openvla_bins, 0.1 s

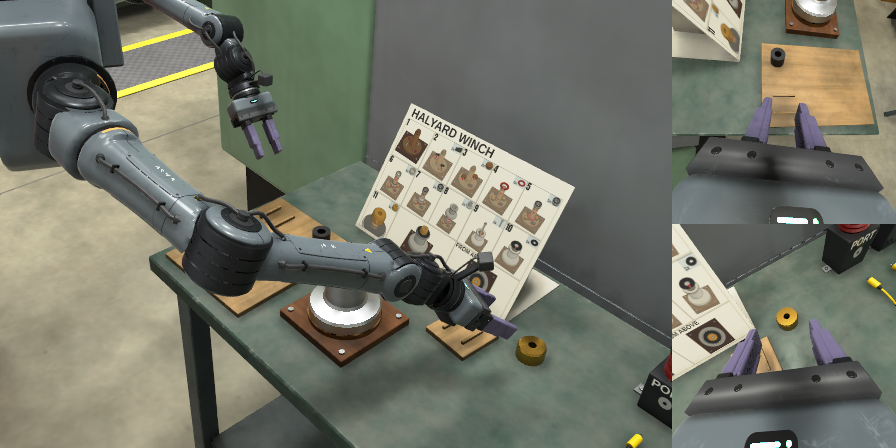R 280 160 1353, 74 35 57, 31 57 -76, 68. L -150 -163 1712, 37 93 -5, -83 31 -46, 34. Base. Camera 1050, 3 -80 -60

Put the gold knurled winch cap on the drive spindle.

142 134 139 129 140 134 184 128 128 128 128 128 128 93 128 128 128
